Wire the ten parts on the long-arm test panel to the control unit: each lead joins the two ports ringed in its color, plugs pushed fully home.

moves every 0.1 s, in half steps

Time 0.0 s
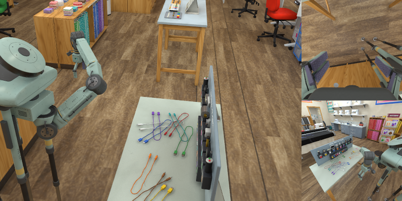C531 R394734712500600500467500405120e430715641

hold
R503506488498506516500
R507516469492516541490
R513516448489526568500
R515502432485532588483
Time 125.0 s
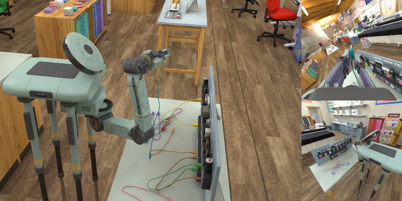C531 R521658613561512579567545441010e496741567

R514568411487506526500e422520430
R517580433484506527500e423520440
R525604460478508531500e417518443
R530622484473510536500e421518453
R533632504471512538500e433510465
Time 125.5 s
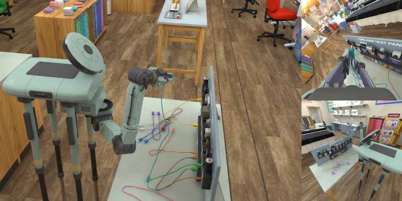C531 R527685601559542569549549428010e475747550

R534634515467512539500e442498476
R533634522467514539500e445484483
R533634522465514537500e460480491
R533632522465516535500e476474499
R533630522465518535500e478462505
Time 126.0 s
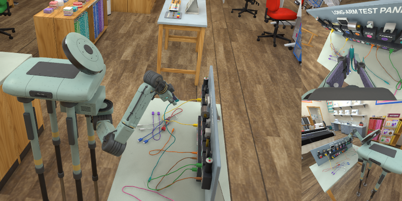C531 R536721606545578543523536410010e463744547

R531630522464518533500e493460511
R531630522464518529500e516466516
R533628522463518527500e531472520
R533628522467518525500e542476524
R535624521472518518500e545490522
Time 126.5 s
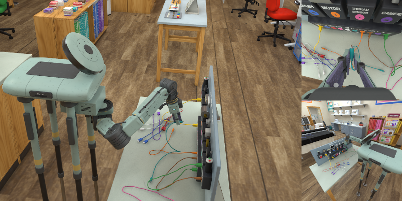C531 R545756612526596508500509400010e467736551

R541626520479518511500e547502520
R547624516489516506500e550530511
R554622511494514501500e551552505
R559616506498508498500e547558506
R561602502500504498500e539552507
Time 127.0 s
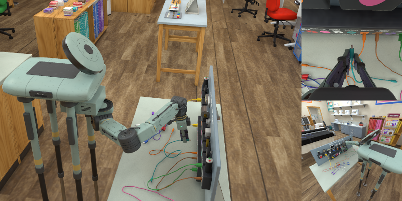C531 R559789614521598497488499401010e481744554

R552580499e529542506
R540554496
R522528499
hold
R502498500
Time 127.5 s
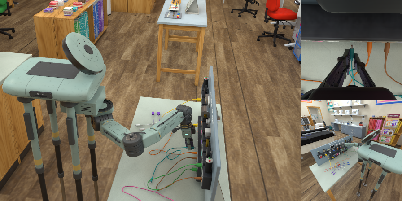C531 R565799614522597497487500401010e486751556

hold
hold
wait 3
R502500500
R504498499
R506498499
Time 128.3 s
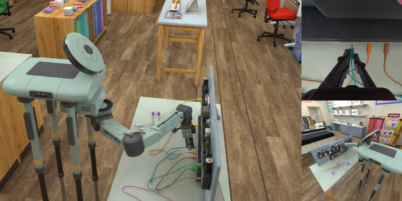C531 R566799614522597497487500401010e486751556

R510498499
R512500498
R512500498
R514500498
R518500498
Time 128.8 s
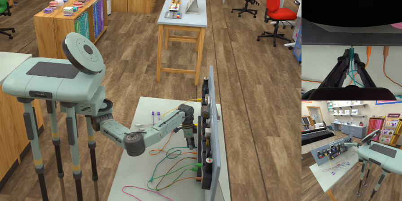C531 R567798614521598497488500401010e487751557

R522500497
R525500494
R528498496
R528496496
R502502500500500500500
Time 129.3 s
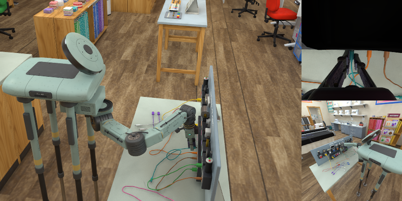C531 R569799614519598497488500401011e489751558

hold
hold
hold
hold
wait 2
R498498500
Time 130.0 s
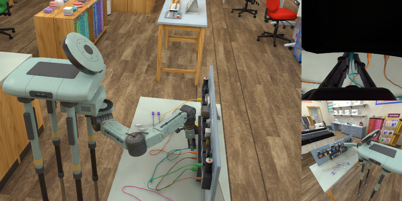C531 R569799614519598497488500401010e489752557

R496498501
R496500501
hold
hold
hold
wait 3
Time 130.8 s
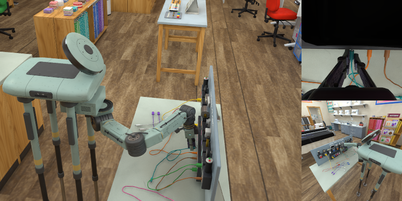C531 R569799614519598497488500401010e488752557

R504500499
R508500499
R510500499
R510500499
R512498498
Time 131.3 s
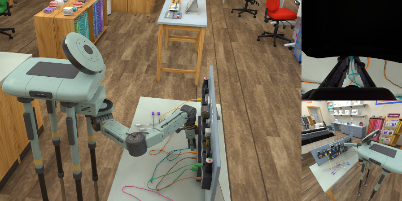C531 R569800614518598497488500401010e489752558

R512498498
R514496498
R516496498
R516498498
R518498498
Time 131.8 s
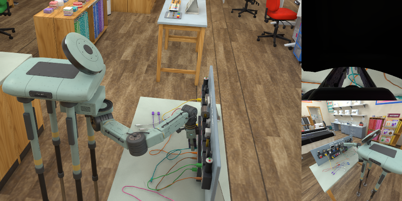C531 R570800613517598497488500401010e490752558

R520498497
R522498497
R524498497
R526498496
R530498496
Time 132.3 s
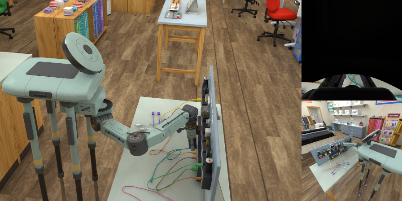C531 R570799613516599497488499401010e491752559

R532498496
R502504500500500500500
hold
hold
hold
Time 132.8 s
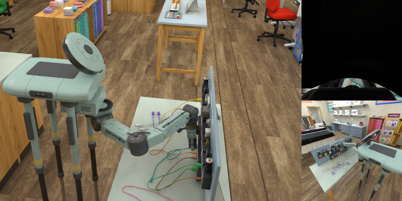C531 R570799613515599497488499401010e491752559

hold
hold
R502504500
R500504500
R498504500
hold
hold
R500500500
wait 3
R500500500500500500510
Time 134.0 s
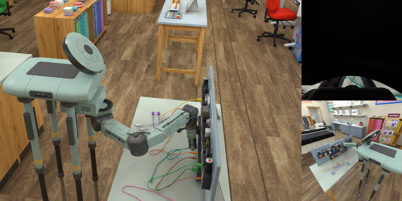C531 R570799613516599497488499401010e491752559

hold
hold
hold
hold
hold
R498500500499500496500
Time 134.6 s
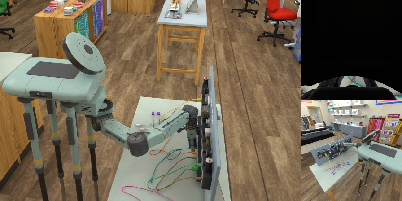C531 R570799613516599497488499401021e491752559

R494500501498502486500
R490500499499502476500
R488500500498502472500
R490498499497502476500
R494498501
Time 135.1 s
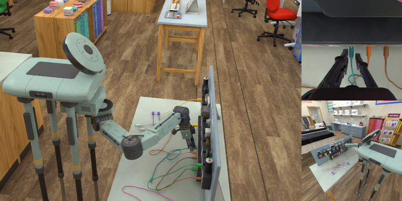C531 R568799613534594495486500401021e483754553

R498500500499500496500
hold
R500500500500500500479
hold
hold
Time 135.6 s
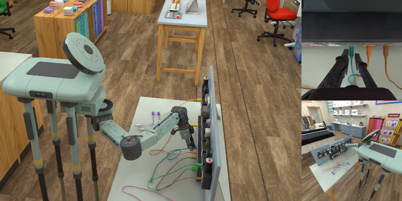C531 R568799614536593495486500401014e483754553

hold
hold
hold
hold
hold
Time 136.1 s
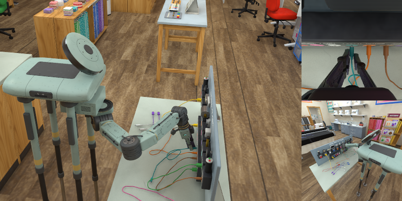C531 R568799614536593495486500401011e483754553

R502496498502500512500
R502492498503500524500e525484519
R504490499504500530500
R504492499504502526500
R502496500502502516500
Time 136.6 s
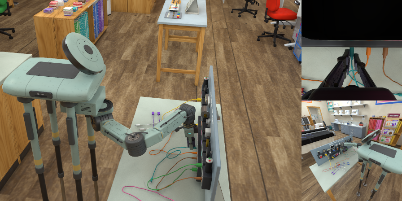C531 R568797614517599498487500401011e489752558

hold
R502500498
hold
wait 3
R506500499
R510500499
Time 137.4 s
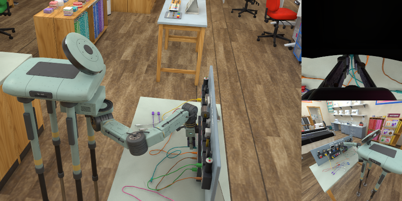C531 R568797614514599498487500401011e490751559

R516500496
R520500495
R522502495
R520500497
R523500495
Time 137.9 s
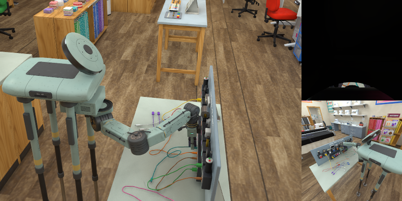C531 R570797613512599498487500401012e492752560

R527500494
R526500496
R500502500500500500500
R500500500500500500500
hold
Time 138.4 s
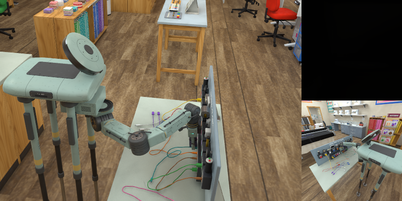C531 R571797613513599498487500401011e492752560

hold
hold
hold
R502500500500502498513
R502498500499502496500
hold
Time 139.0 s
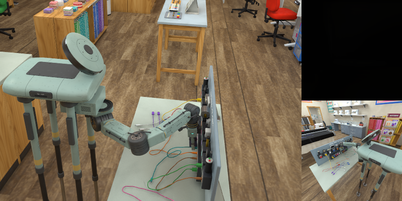C531 R571797613514599498486500401016e492752560

hold
R502500502
hold
hold
hold
R475478506
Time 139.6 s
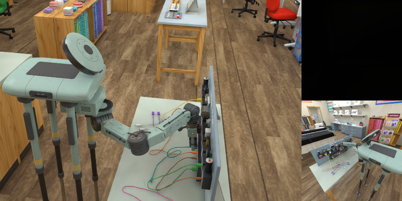C531 R570797613514599498486500401023e492752560

R447454507
R423424511500502500500e457460480
R415408510500510500476e453446484
R411400502500532502500e448434489
R412402488503556504500e442432492
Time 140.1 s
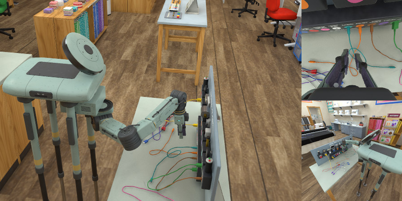C531 R552778615515599496476500403018e481741556

R405420459503572504500e421440483
R400446431503576504500e399458474
R400470409503576504500e385476470
R403488400503576504500e377490471
R407504396503578504500e374498477
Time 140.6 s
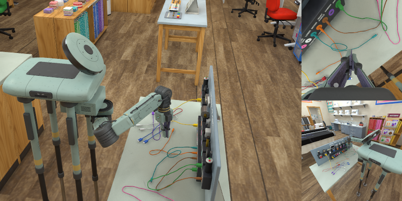C531 R527765597509599491421501438000e454732549

R409520398503578504500e374506483
R419546408503576504500e385516490
R431576423503574504500
R452606448500574502500
R476622475500566502500
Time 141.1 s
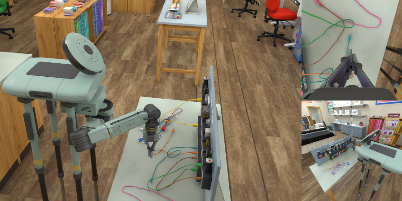C531 R507784575500599490400501510000e426737546

R499624482500542500500e490534489
R512614472500518500524e502540488
R521570459e505532489
R524526454500500500500
R518504469
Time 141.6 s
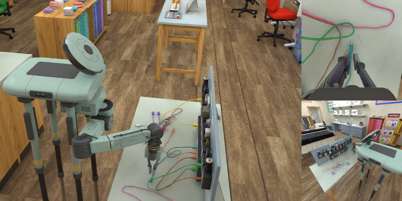C531 R511804566497600491403500524013e426745543

R506500487
hold
hold
hold
hold
R498520502500506500500
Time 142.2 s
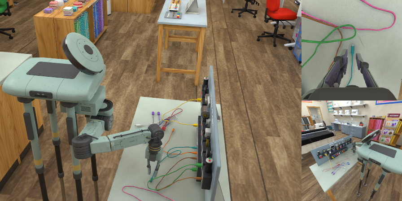C531 R511803565498600490403500523024e427746543

R497540505498508500500
R498546502498506500500
R500536500
R500524500
R500514502
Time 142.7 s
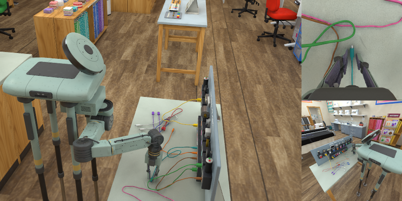C531 R511813565497599489404500527024e427750542

hold
R500506502502500500476
hold
hold
hold
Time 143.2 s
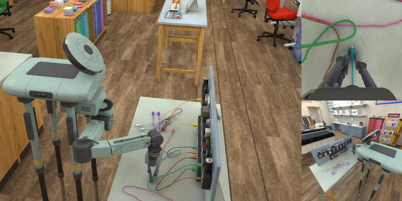C531 R511813565498599490404501528012e427750542

R496504501
hold
hold
hold
hold
hold
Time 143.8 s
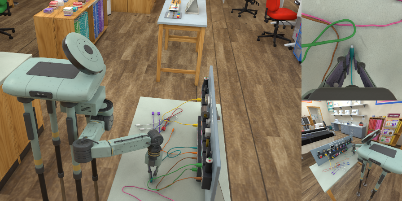C531 R511813565498599490404501527011e427750542

R498476500e499480504
R498444500
R500406500500490500500
R502384500500476500500
R508376499500448500500e506460511
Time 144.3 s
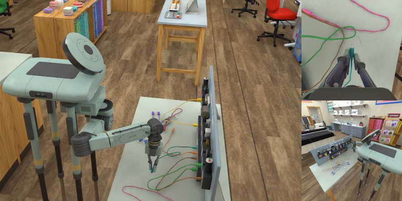C531 R511792565499599490401501515011e426743544

R518376501500422502500e517468508
R535382501500410502500e541476504
R557390502500406502500e565484501
R583416503500408500500e580468509
R607438503500406500500e595468515
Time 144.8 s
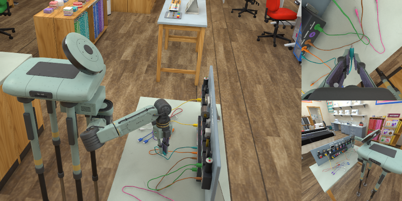C531 R523766566505600493416500446011e438736545

R621464501498406500500e609488515
R625486497498408498500e615512514
R618504492500414498500e609520517
R609514489500424498500e598522521
R585518490498454498500
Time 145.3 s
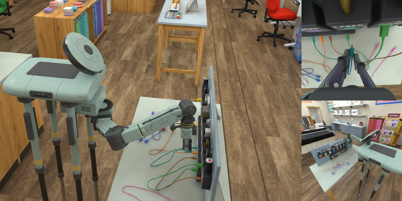C531 R553762564508600499480501402011e466737550

R560516494498480498500
R532508496
hold
hold
hold
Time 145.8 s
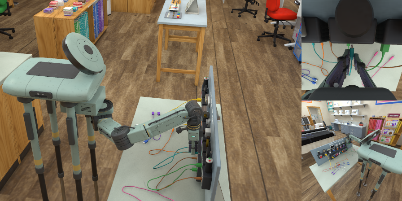C531 R561764563509600499488500401011e473738552

hold
R502502500
R506502499500498500500
R510502499
R510502499
R510500499
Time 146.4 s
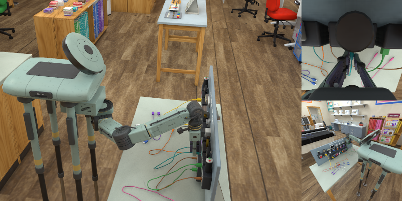C531 R563765563509600499489500401011e475739553

R512500498
R512500498
R516500498
R518502498
R518502498
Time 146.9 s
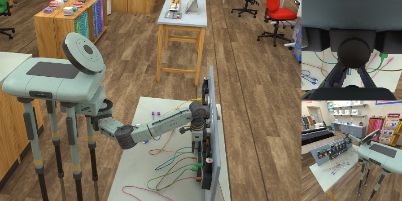C531 R565764563508600499489500401011e477738554

R518502498
R518502498
R522502497
R525502494
R526502496
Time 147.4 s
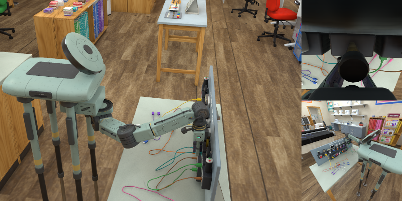C531 R567764563506600500490500400011e480738556

R502502500500500500500
R502502500499502496500
hold
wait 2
R504502499
R504502499497500496500
